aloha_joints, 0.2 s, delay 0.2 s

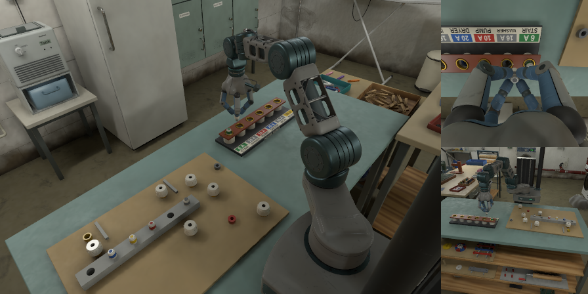R joints 46 -28 38 70 -1 72 -61, 623 -262 141, 0 1 -100, 72 70 0, 15, tips 0 -17 155, 17 0 154, 0 17 154, -17 0 154. Torso joints 579. Base. Camera -34 474 771, 56 -54 -64, -72 -69 -4
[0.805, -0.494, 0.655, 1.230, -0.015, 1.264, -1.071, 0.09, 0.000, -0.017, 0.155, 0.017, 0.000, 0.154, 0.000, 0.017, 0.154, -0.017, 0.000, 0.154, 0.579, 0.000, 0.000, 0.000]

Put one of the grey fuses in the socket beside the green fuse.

[0.812, -0.467, 0.718, 1.199, 0.000, 1.225, -1.117, 0.00, 0.000, -0.011, 0.152, 0.008, 0.000, 0.150, 0.000, 0.008, 0.149, -0.008, 0.000, 0.150, 0.579, 0.000, 0.000, 0.000]
